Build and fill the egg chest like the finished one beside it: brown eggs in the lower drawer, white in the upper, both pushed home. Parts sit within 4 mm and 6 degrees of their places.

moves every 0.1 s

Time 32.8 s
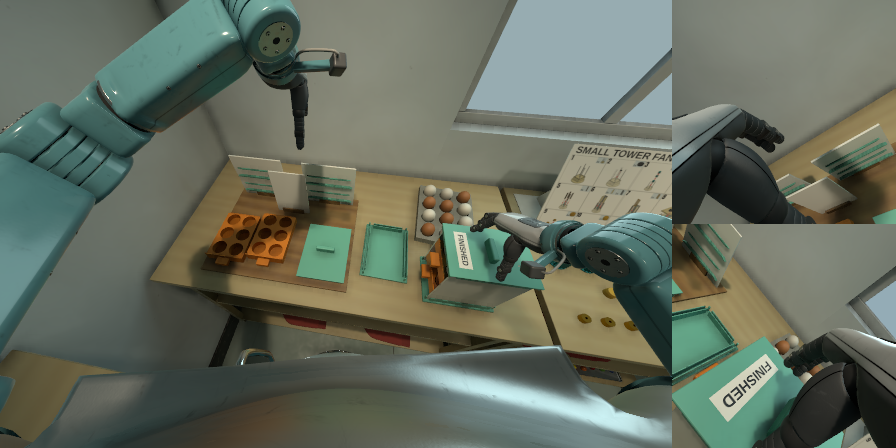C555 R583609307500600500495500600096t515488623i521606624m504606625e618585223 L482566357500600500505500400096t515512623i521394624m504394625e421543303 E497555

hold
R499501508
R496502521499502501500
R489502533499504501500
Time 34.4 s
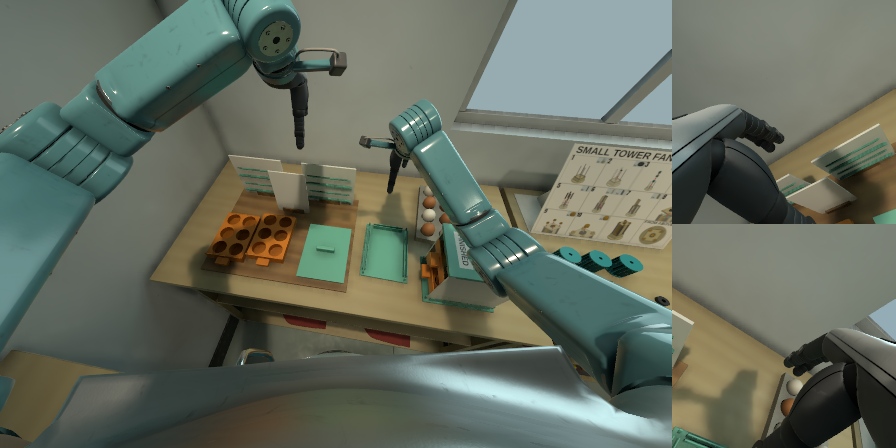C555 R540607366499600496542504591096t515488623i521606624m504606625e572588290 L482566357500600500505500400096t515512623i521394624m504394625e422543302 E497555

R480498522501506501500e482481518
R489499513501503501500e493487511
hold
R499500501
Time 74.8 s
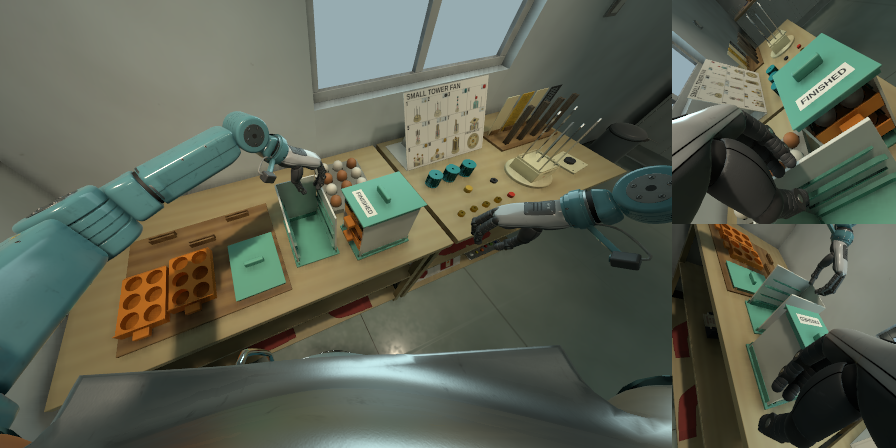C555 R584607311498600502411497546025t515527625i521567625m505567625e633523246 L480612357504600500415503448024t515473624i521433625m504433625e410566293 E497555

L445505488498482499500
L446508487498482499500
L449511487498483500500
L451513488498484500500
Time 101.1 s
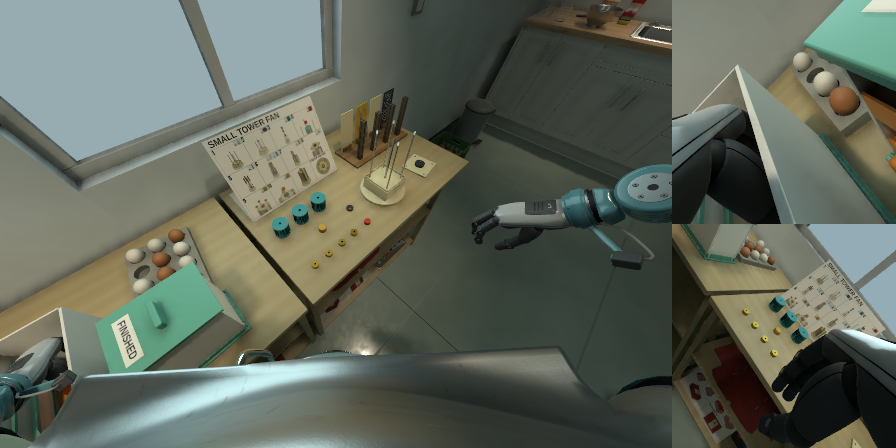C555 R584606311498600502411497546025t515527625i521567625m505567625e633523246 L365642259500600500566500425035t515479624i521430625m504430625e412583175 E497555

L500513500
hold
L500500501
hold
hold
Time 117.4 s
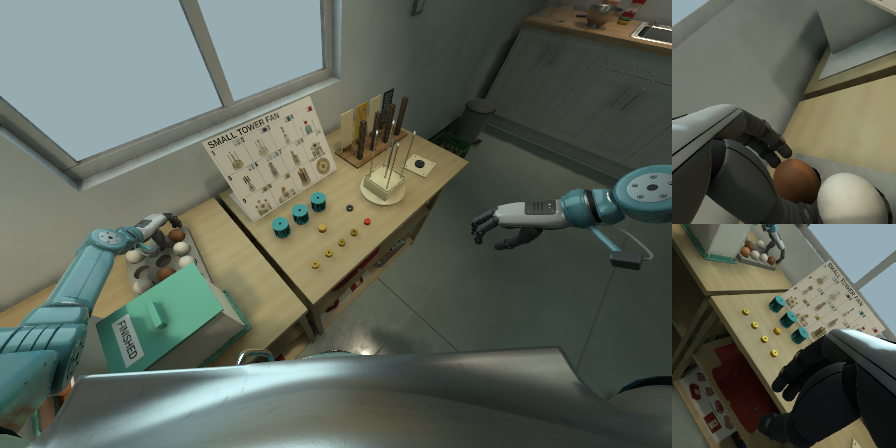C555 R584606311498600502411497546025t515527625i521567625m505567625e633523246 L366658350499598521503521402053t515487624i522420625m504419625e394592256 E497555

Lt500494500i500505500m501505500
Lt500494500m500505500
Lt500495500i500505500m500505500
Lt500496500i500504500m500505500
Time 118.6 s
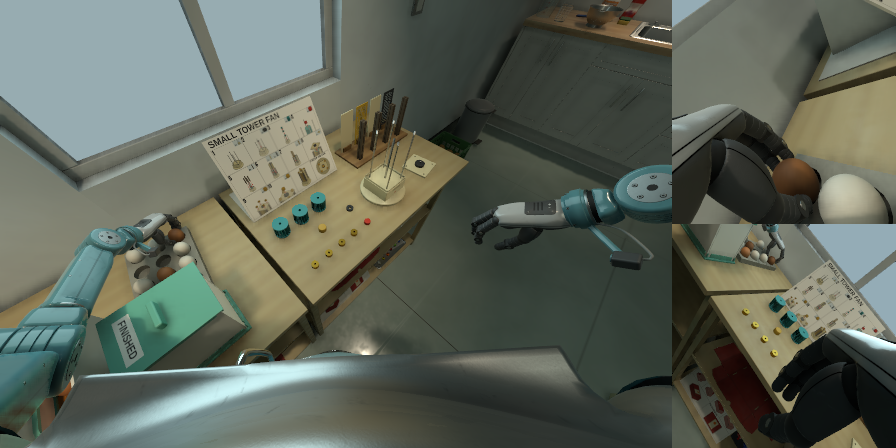C555 R584606311498600502411497546025t515527625i521567625m505567625e633523245 L366657350500598521503521402036t515479624i521427625m504428625e393592255 E497555

L499479500i500505499m500504499
L500481500t500492499
L500488500t501491498i500505499
Lt501489498i499505499
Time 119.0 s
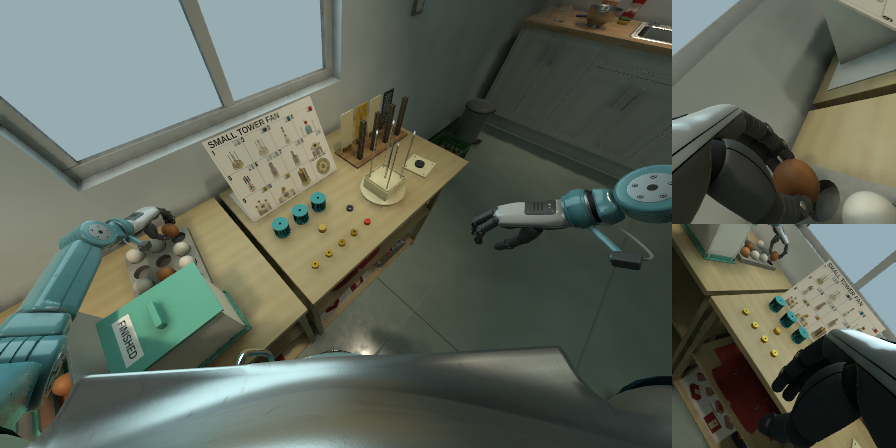C555 R584606311498600502411497546025t515527625i521567625m505567625e633523246 L366649350499598521503521402036t515479624i521428625m504429625e390591251 E497555

Li499506499
hold
hold
L499488494500499500500
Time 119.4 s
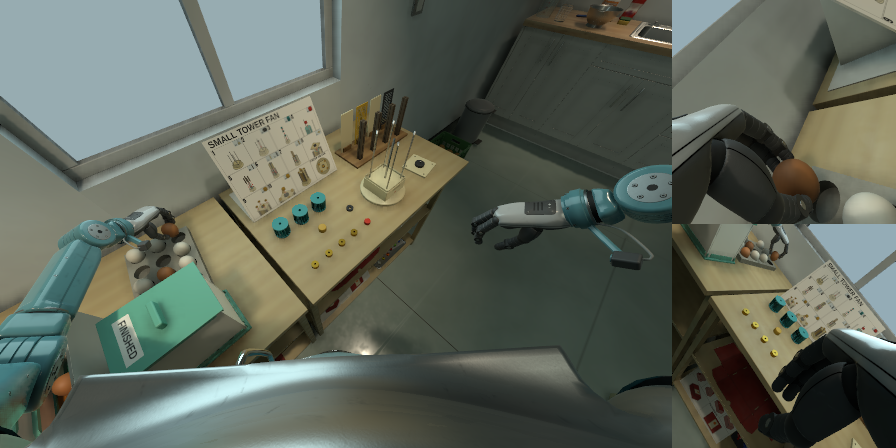C555 R584606311498600502411497546025t515527625i521567625m505567625e633523246 L366649349500598520503520402036t515479624i521428625m504429625e390591251 E497555

L498475487500498500500
L495468473500496500500
L495467461500495499500
L496469454500494499500
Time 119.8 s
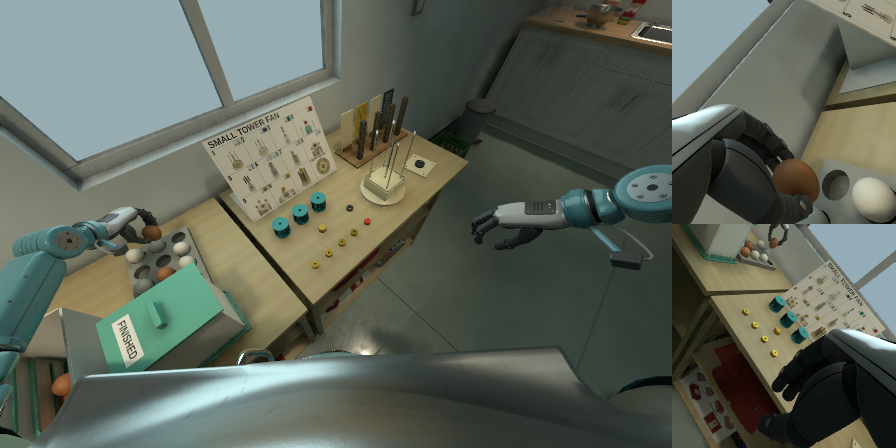C555 R584606311498600502411497546025t515527625i521567625m505567625e633523246 L364635337498598521510521403036t515479624i521428625m504429625e384588237 E497555

L496471452500494500500e492491448
L497473451500493500500
L497474450500492500500
L498475449499491500500
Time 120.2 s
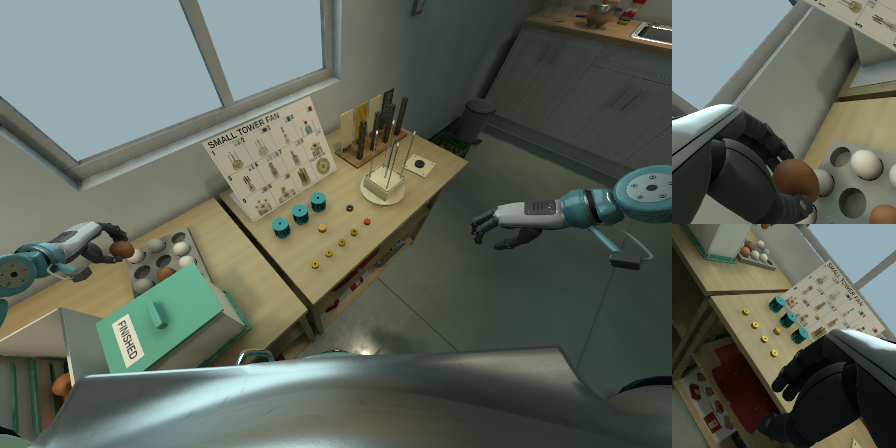C555 R584606311497600502411497546025t515527625i521567625m505567625e633523246 L363624316496598521520521404036t515479624i521428625m504429625e382585215 E497555

L498476449499490500500
L499476448500490499500
L500477448500490499500
L500478447499489500500
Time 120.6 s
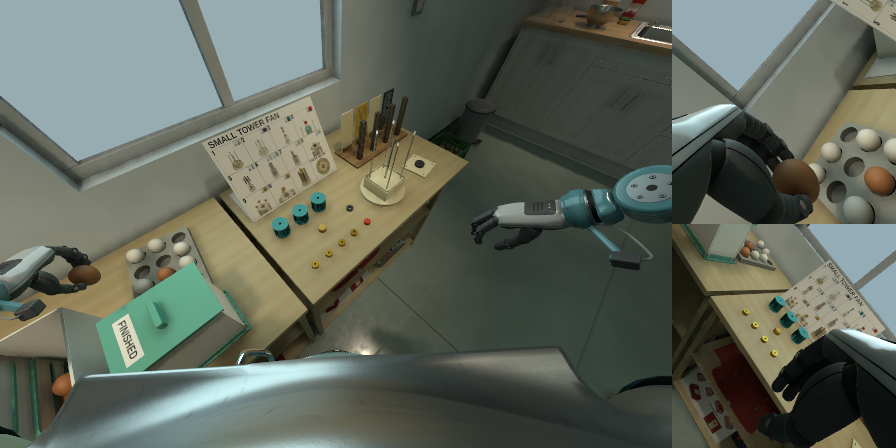C555 R584606311497600502411497546025t515527625i521567625m505567625e633523246 L363615297494598520532521408036t515479624i521428625m504429625e390583195 E497555

L501480447499488500500
L502485449499489500500
L503491452499490500500
L503499457499490499500
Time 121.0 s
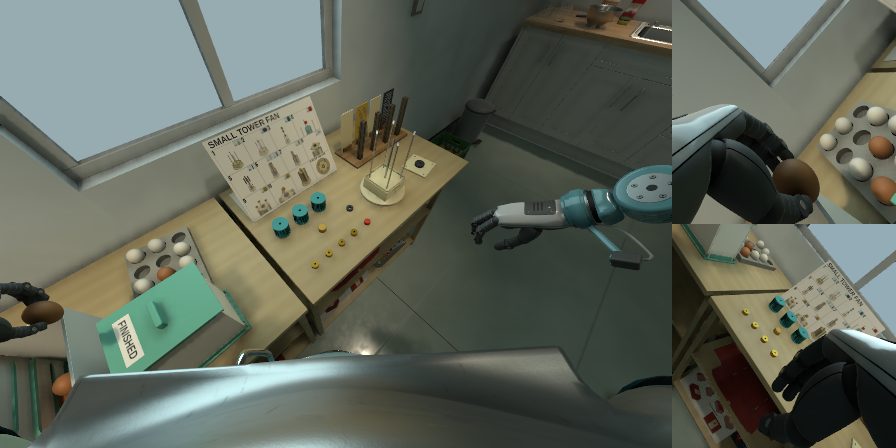C555 R584606311498600502411497546025t515527625i521567625m505567625e633523246 L363608276490598518546521414036t515479624i521428625m504429625e403582180 E497555

L504507461499491499500
L506515465500492500500t499490498e544507484
L508522467500492500500e548509488
L512531470500491500500
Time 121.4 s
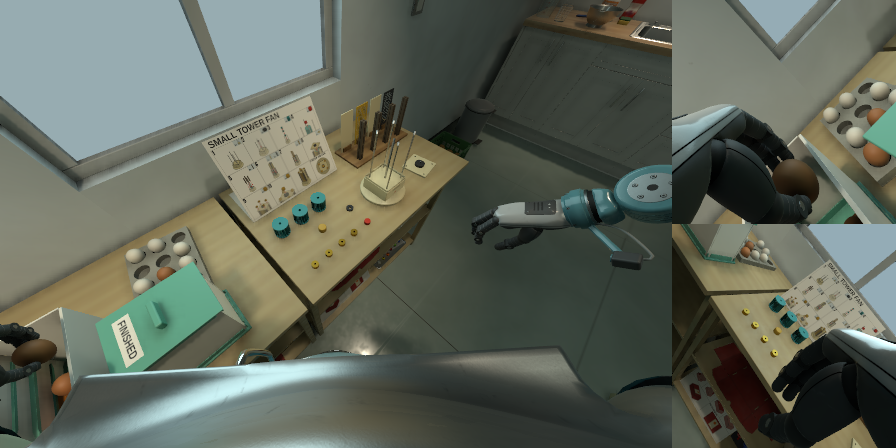C555 R584606311498600502411497546025t515527625i521567625m505567625e633523246 L366613260488598517557521420035t514479624i521428625m504428625e421583172 E497555

L515539471499491500500
L517545475500491500500e548502497
L517546481500492500500e536497497
L514542488500493500500e522498499
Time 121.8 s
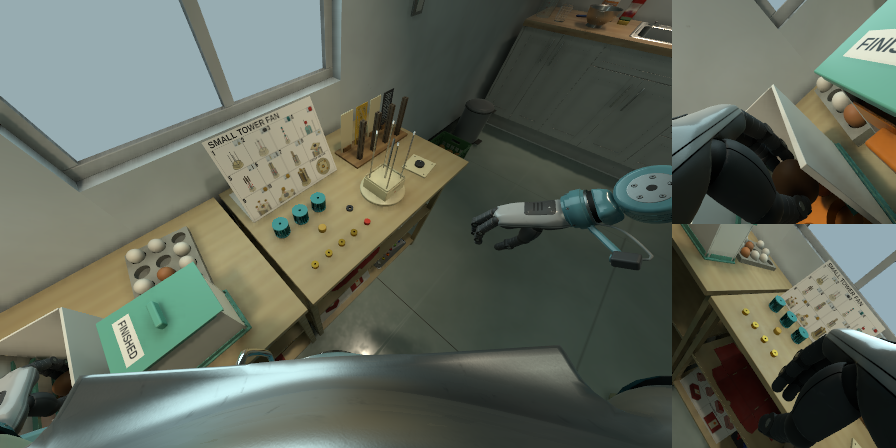C555 R584606311498600502411497546025t515527625i521567625m505567625e633523246 L373634249486598515568521429035t514479624i521428625m504428625e441584170 E497555

L510535494500494500500e512501501
L505529498t502490498m501504499e502502501
L502523499e496501501
L500514500e495500500
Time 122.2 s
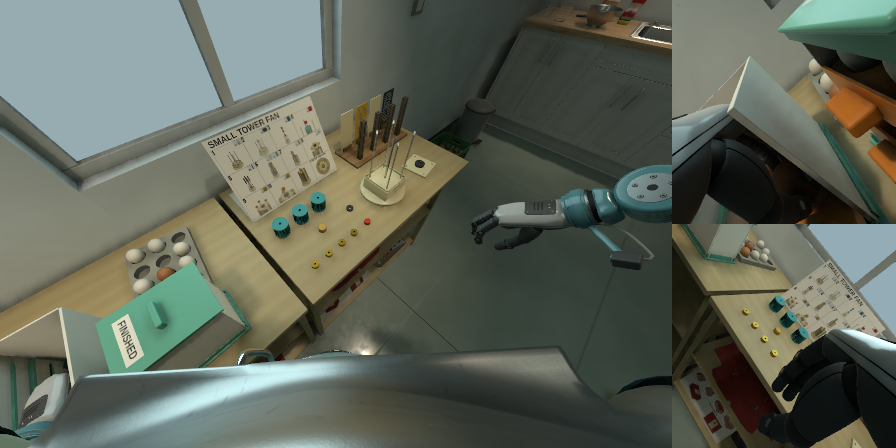C555 R584606311498600502411497546025t515527625i521567625m505567625e633523246 L375644248485598514570521432036t515479624i521428625m504428625e443584170 E497555

Le497500500
hold
L500499500
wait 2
L500503500
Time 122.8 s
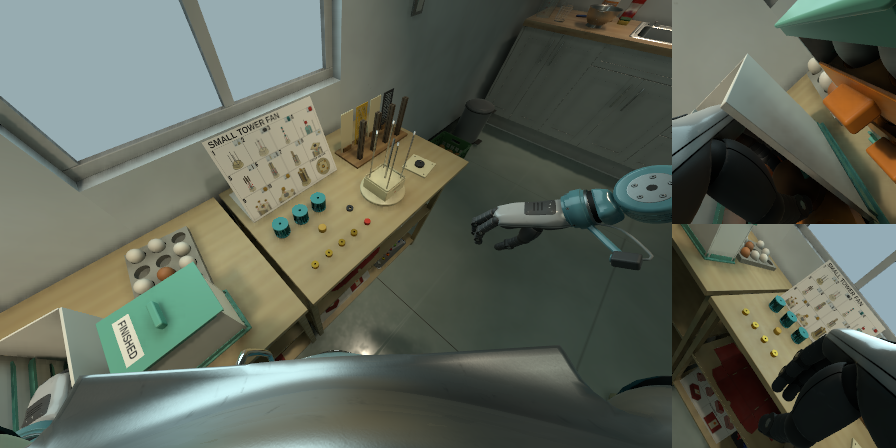C555 R584606311498600502411497546025t515527625i521567625m505567625e633523246 L375646248485598514570521432036t515479624i521428625m504429625e443585170 E497555

L500506500e497500500
L500506500e495498498
L499504499t500492499i500505499m500503499e495497497
Lt500497500i500502500m500501500e495497498
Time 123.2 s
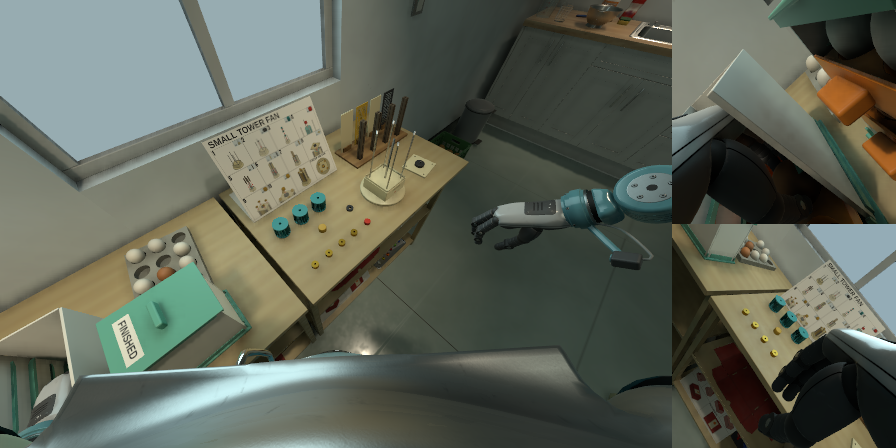C555 R584606311498600502411497546025t515527625i521567625m505567625e633523246 L375648248485598514570521432036t515479624i521428625m504428625e441584170 E497555

Lt500501500i500499500m500499500e496497497
Lt500501500i500498500m500498500
Lt500502500i500498500m500498500
Lt500502500i500497500m500497500
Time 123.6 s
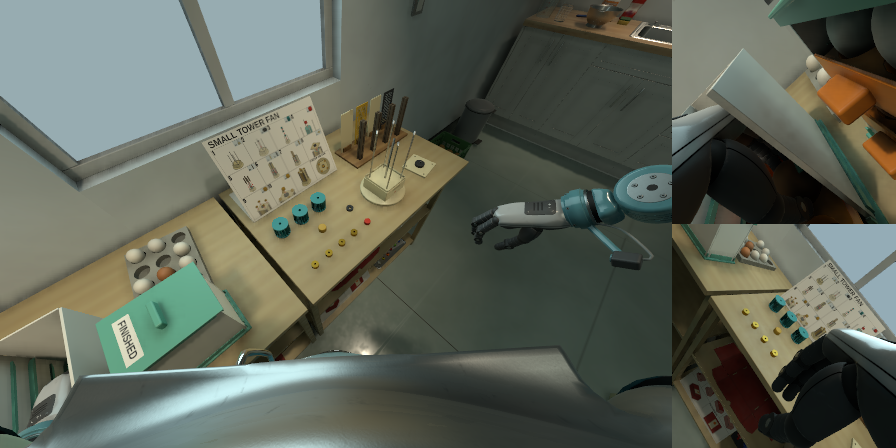C555 R584606311498600502411497546025t515527625i521567625m505567625e633523246 L375648248485598515570521432040t515481625i521426625m504427625e440583169 E497555

Li500498500
Li500499500m500498500
hold
hold
L500488500
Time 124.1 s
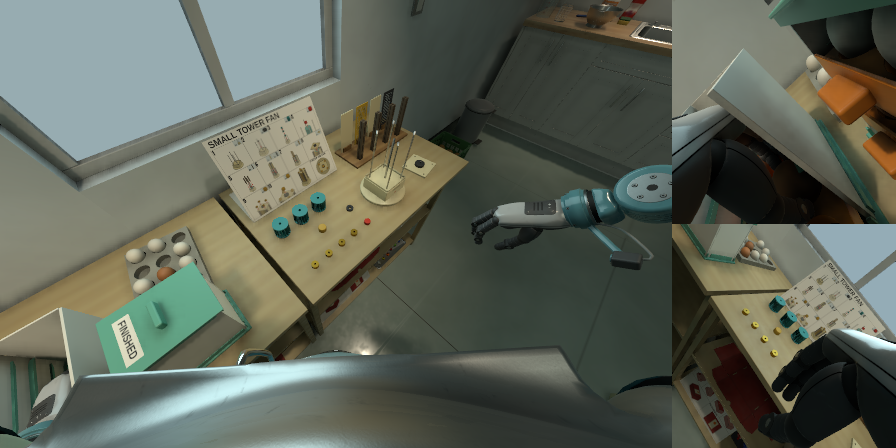C555 R584606311498600502411497546025t515527625i521567625m505567625e633523246 L375648248485598514570521432043t515482625i521424625m504424625e440583169 E497555

L499474501
L497466503499503500500
L493463506499507501500
L491457513499509502500
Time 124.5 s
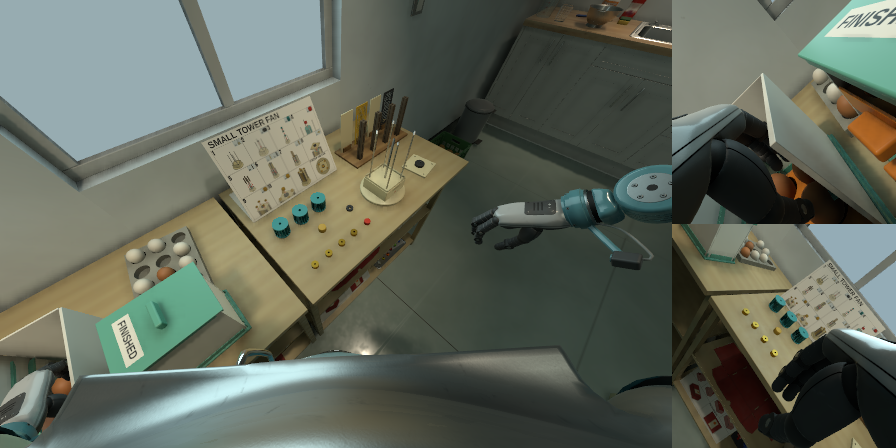C555 R584606311498600502411497546025t515527625i521567625m505567625e633523246 L373635249485598514567521429043t515482625i521424625m504424625e434577165 E497555

L490454519498510502500
L492458523498511502500e460484500
L495466524498511502500e468495506
L498475524498513502500e472500509
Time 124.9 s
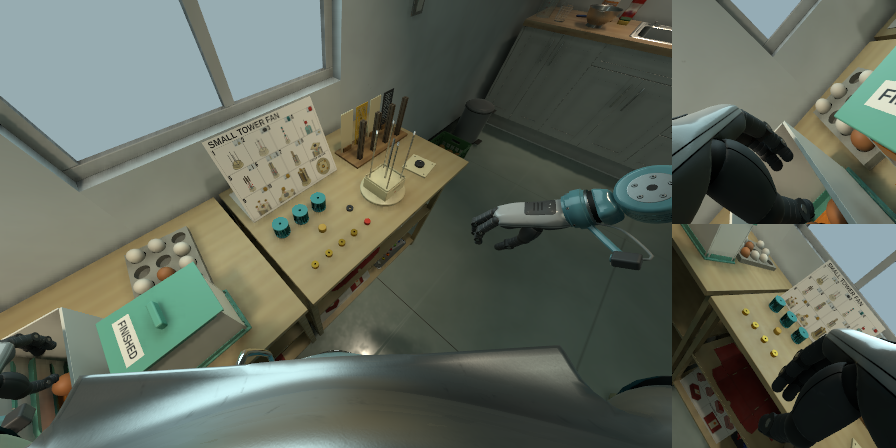C555 R584606311498600502411497546025t515527625i521567625m505567625e633523246 L370617258484598514555520419043t515482625i521424625m504424625e418570165 E497555

L500483524498516502500e471499511
L501490523498518501500e474501511
L502496522499519500500e477504514
L503500521499519501500e480506514
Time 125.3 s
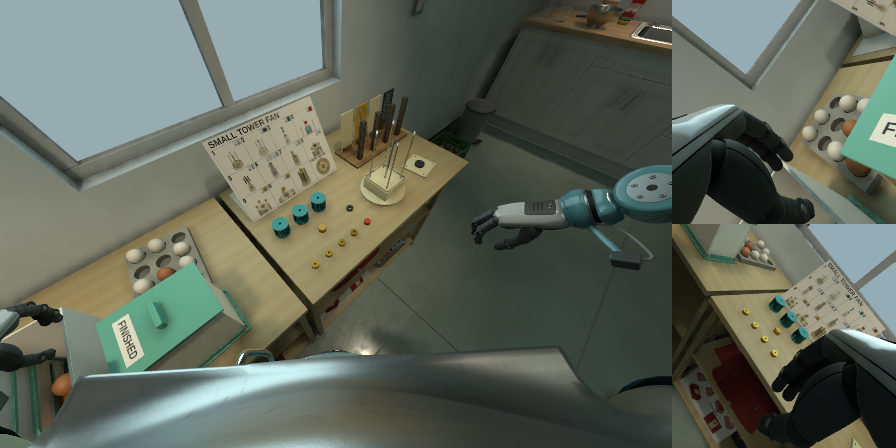C555 R584606311498600502411497546025t515527625i521567625m505567625e633523246 L371612268487598515532518407043t515482625i521424625m504424625e407571170 E497555

L504502519499518501500e482506514
L504504517499518501500e484506514
L504506517500518502500e486506514
L504508516500518502500e488509515
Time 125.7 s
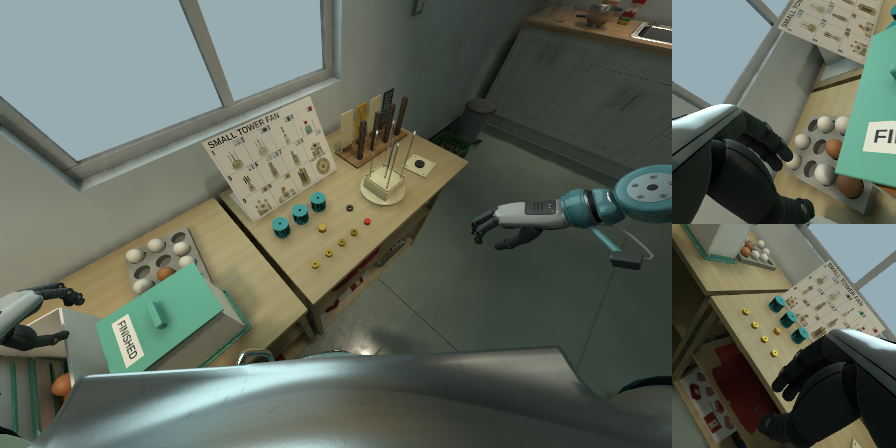C555 R584606311498600502411497546025t515527625i521567625m505567625e633523246 L372614276489598517505518402043t515482625i521424625m504424625e400574176 E497555

L504509515500518502500e490511516
L505510515500518502500e492515518
L505512515500519502500e491513519
L505512516501520502500
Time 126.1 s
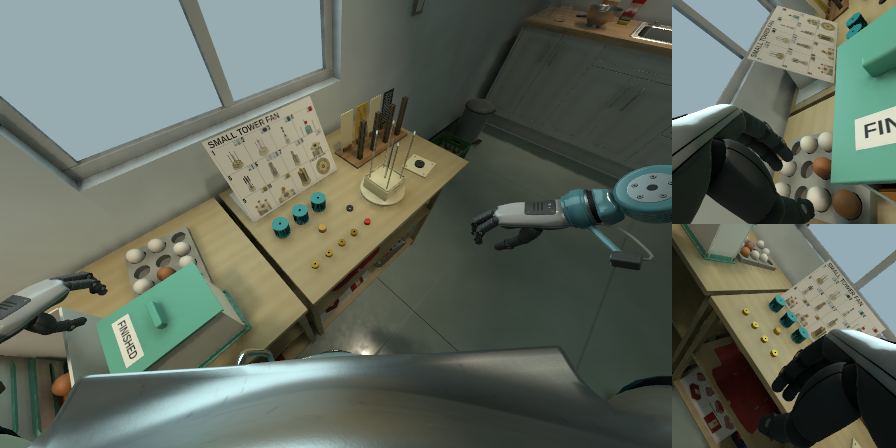C555 R584606311498600502411497546025t515527625i521567625m505567625e633523246 L375618282491598520478517404043t515482625i521424625m504424625e396579184 E497555

L506513516501520502500
L507514516501521503500
L508513516501522503500
L509513516501522503500
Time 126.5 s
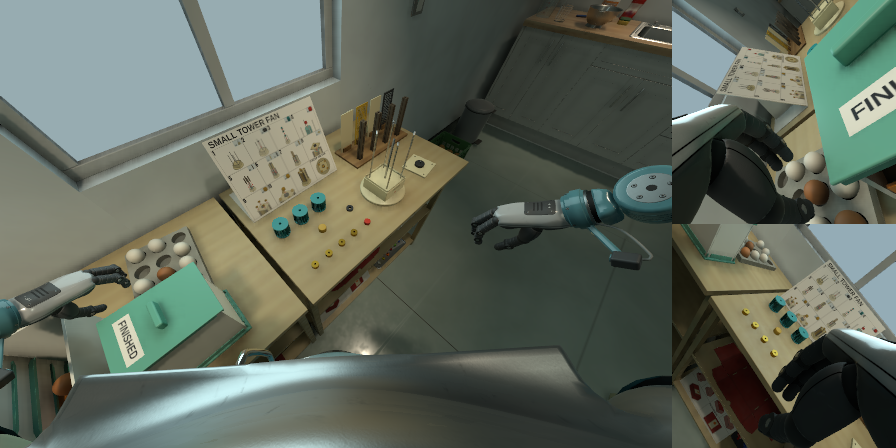C555 R584606311498600502411497546025t515527625i521567625m505567625e633523246 L378624289494597524449518416043t515482625i521424625m504424625e388579192 E497555

L511514516501523504500
L511515517501524504500
L511515519501525504500
L511514519501525504500
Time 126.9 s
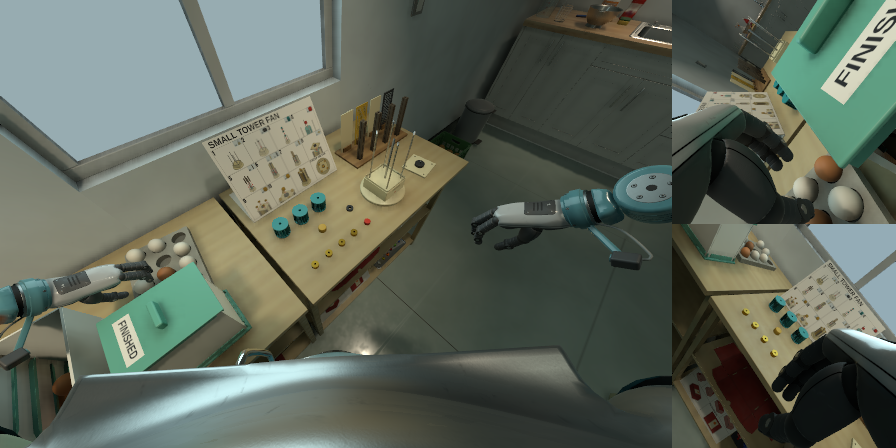C555 R584606311498600502411497546025t515527625i521567625m505567625e633523246 L382629296497596526425515435043t515482625i521424625m504424625e382580204 E497555

L510513519501526503500
L510511518502525503500
L510510517503524503500
L510510515502523503500
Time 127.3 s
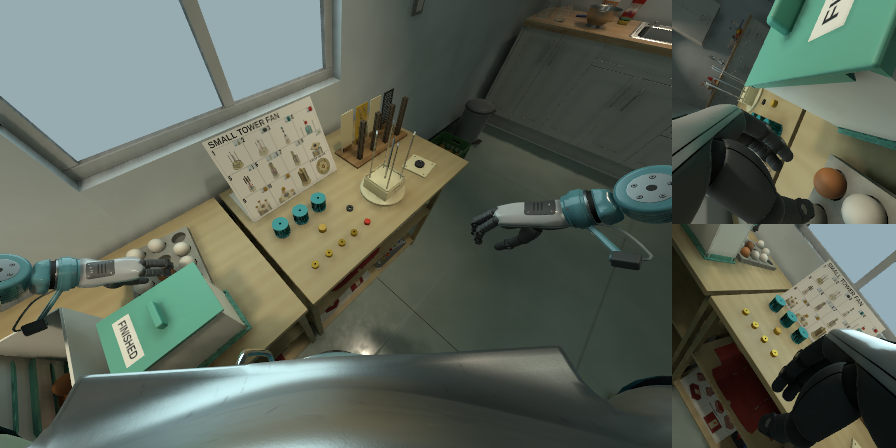C555 R584606311498600502411497546025t515527625i521567625m505567625e633523246 L387635305503596529405512472043t515482625i521424625m504424625e378580220 E497555

L509510513502521502500t500503500i500498500m500498500
L508510512502519502500t500505500i500496500m500496500
L508511510502517502500t500504500
L507512508502517501500
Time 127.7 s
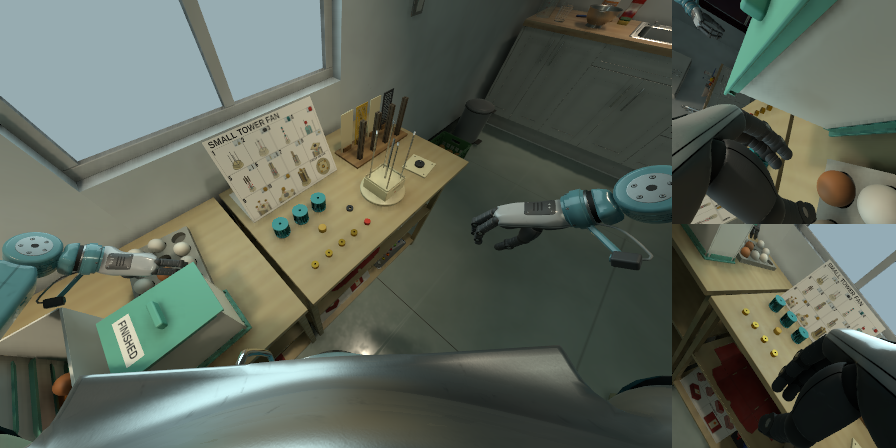C555 R584606311498600502411497546025t515527625i521567625m505567625e633523246 L391639309509595530401510498049t515485625i521421625m504421625e379583233 E497555

L505513507502517501500
L503515505503516501500
L502518503503516500500
L502517501503513499500
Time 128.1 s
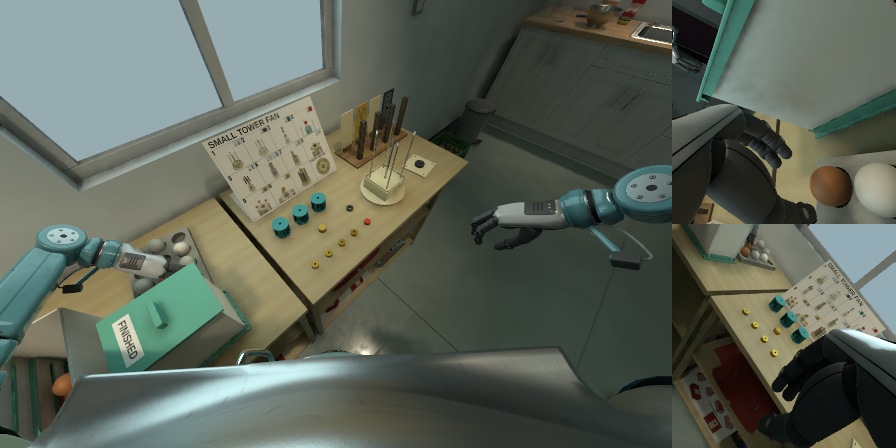C555 R584606311498600502411497546025t515527625i521567625m505567625e633523246 L393646312516594531404509525051t515486625i521420625m504420625e382585243 E497555

L501513501502510500500
L500507500
L500502500500502500500
hold
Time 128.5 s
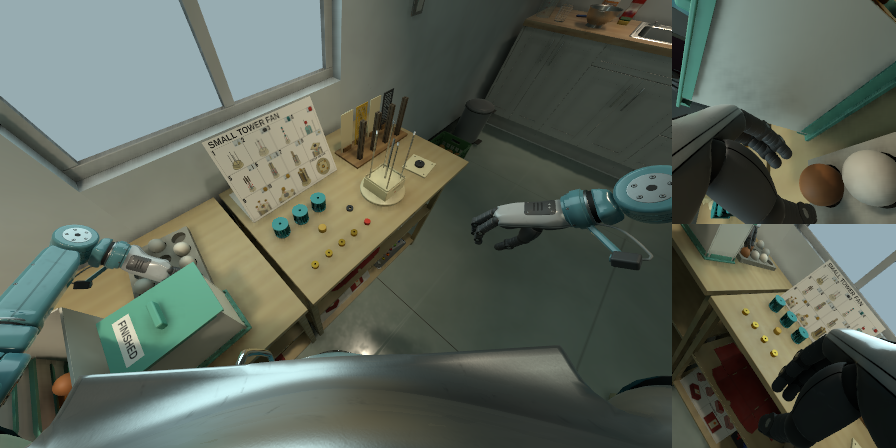C555 R584606311498600502411497546025t515527625i521567625m505567625e633523246 L393650312520593531407508535051t515486625i521420625m504420625e384586247 E497555

L500500500
hold
L500505500
L500513500
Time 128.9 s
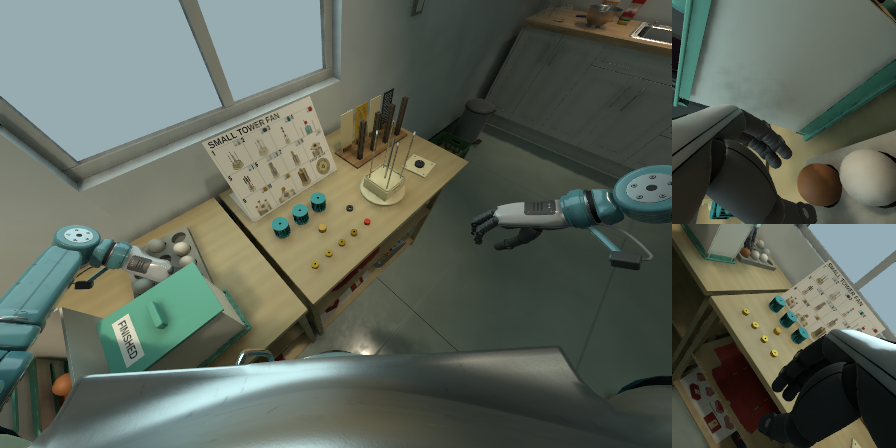C555 R584606311498600502411497546025t515527625i521567625m505567625e633523246 L393651312520593531407509535051t515486625i521420625m504420625e384586247 E497555

L501519500
L501520500
L500515500
L500507500
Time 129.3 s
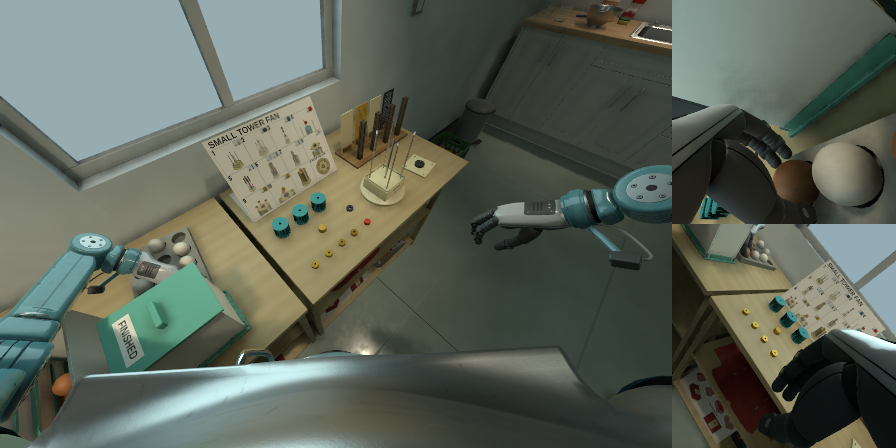C555 R584606311498600502411497546025t515527625i521567625m505567625e633523246 L394658312520593531407509535051t515486625i521420625m504420625e387588250 E497555

hold
hold
Lt500494500i500505500m500505500
hold
Lt500494500i500505500m500505500
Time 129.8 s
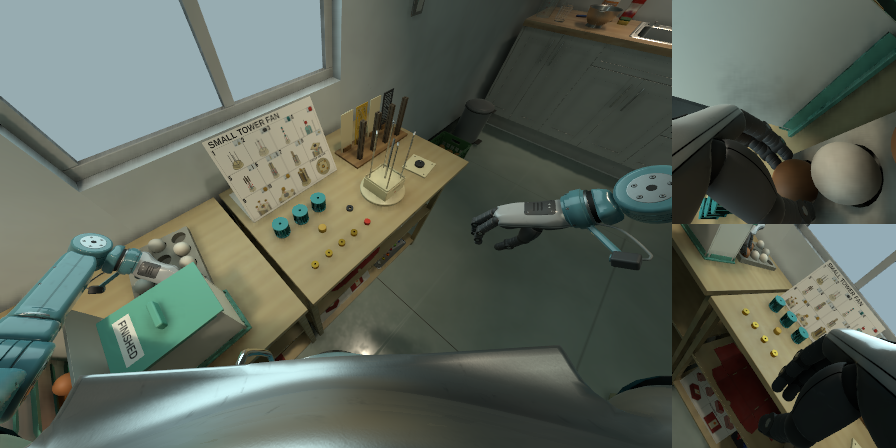C555 R584606311498600502411497546025t515527625i521567625m505567625e633523246 L394658312520593531407509535044t515483625i521424625m504424625e387588250 E497555

Lt500495500i500505500m500505500
Lt500496500i500505500m500505500
Lt500496500i500505500m500505500
Lt500499500i500501500m500501500
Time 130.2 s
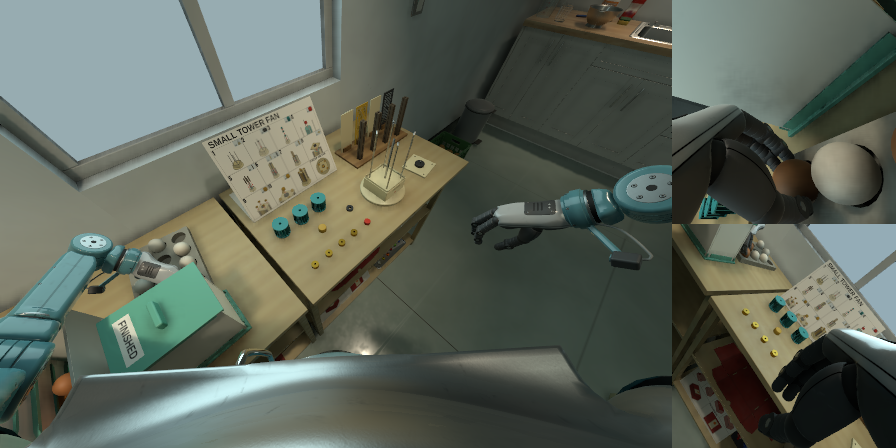C555 R584606311498600502411497546025t515527625i521567625m505567625e633523246 L394658312520593531407509535037t515480625i521428626m504428626e387588250 E497555

Lt501494499i500502500
Lt501490498i500504499m500501499
Lt501488498i500506499m500503499
L500495500t501490498m500504499
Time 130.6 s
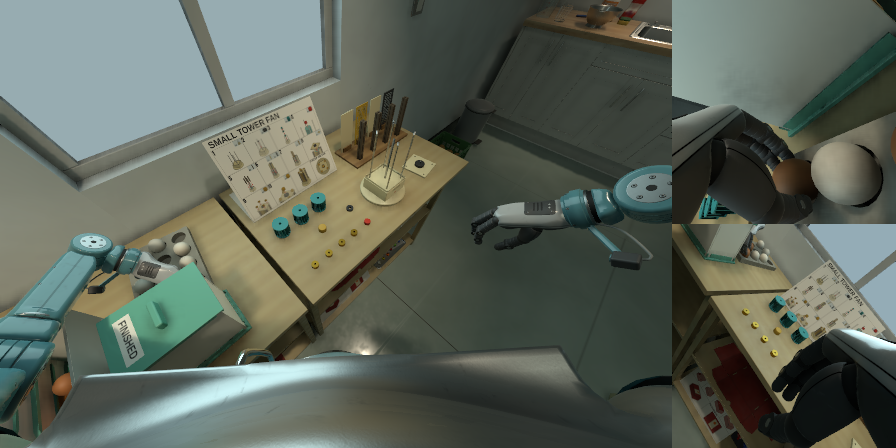C555 R584606311498600502411497546025t515527625i521567625m505567625e633523246 L394658312520593531407509535035t515478624i521428626m504428625e387588250 E497555

L500487500t501489498i499508498m500505499
L500481500
L500480500
L500484500
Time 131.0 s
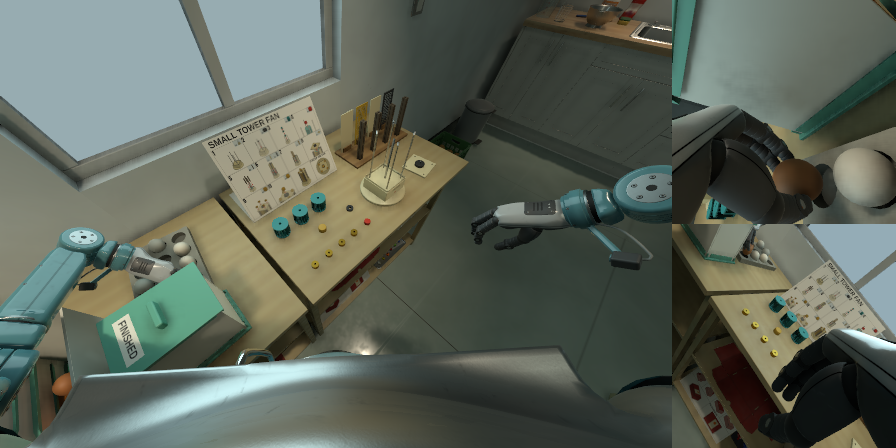C555 R584606311498600502411497546025t515527625i521567625m505567625e633523246 L394652312520593531407508535035t515478625i521428625m504429625e385587247 E497555

L500492500
hold
hold
L499490499500496500500
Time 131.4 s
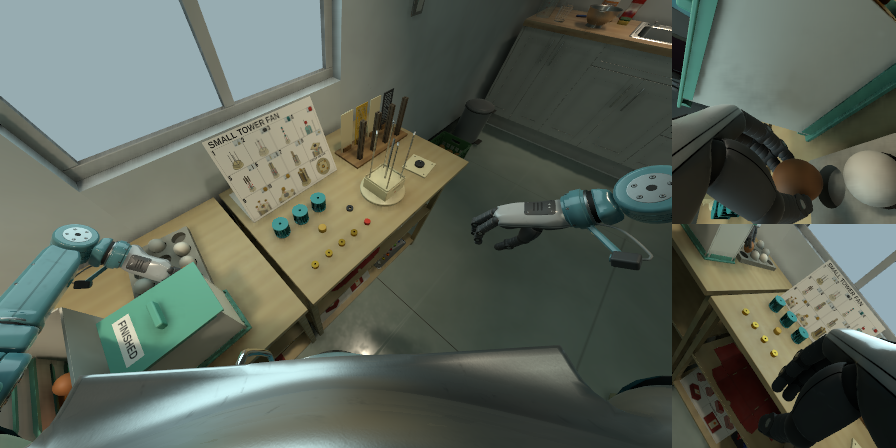C555 R584606311498600502411497546025t515527625i521567625m505567625e633523246 L394649312520593531407508535035t515478625i521428625m504429625e384586247 E497555

L497480496500491501500
L494473492500487501500
L492471488500485500500e483485465
L489470483500482499500
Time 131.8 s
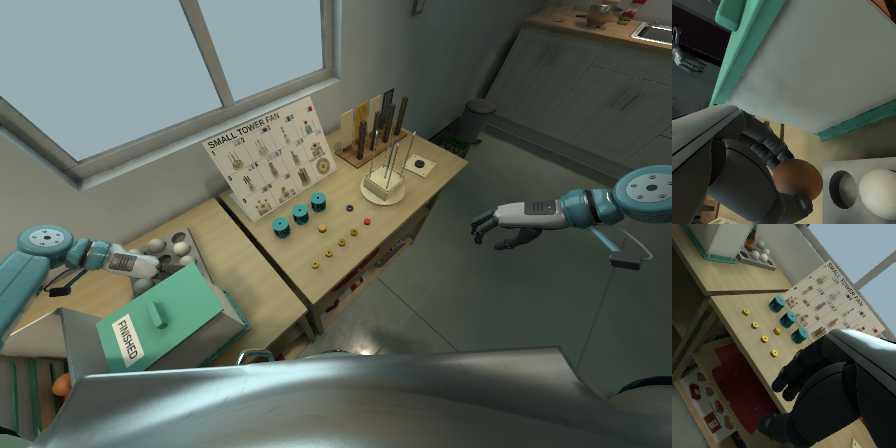C555 R584606311498600502411497546025t515527625i521567625m505567625e633523246 L391639309513593533402507518035t515478625i521428625m504429625e379582235 E497555

L486471479500481499500t499489498
L485472476500480499500
L484472473500479499500
L483473470500478500500
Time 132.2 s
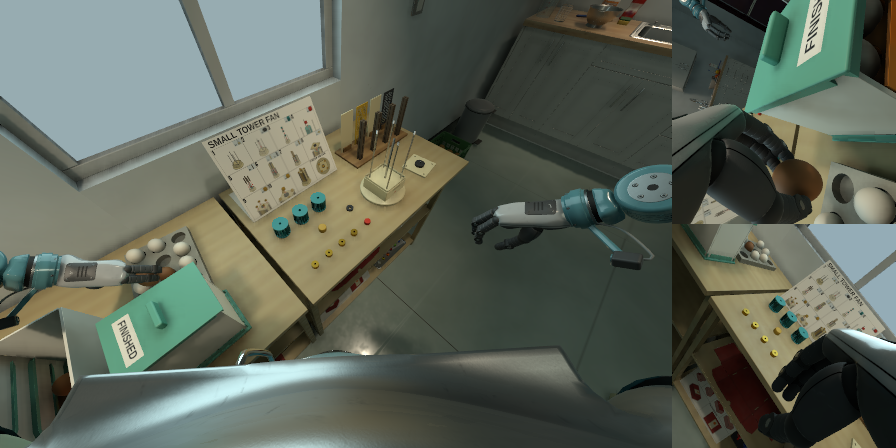C555 R584606311498600502411497546025t515527625i521567625m505567625e633523246 L385627300504593536401508488035t514478625i521429625m504429625e375574215 E497555

L482474468500477500500
L482474466500477500500
L482474465500476500500
L484476465500477500500
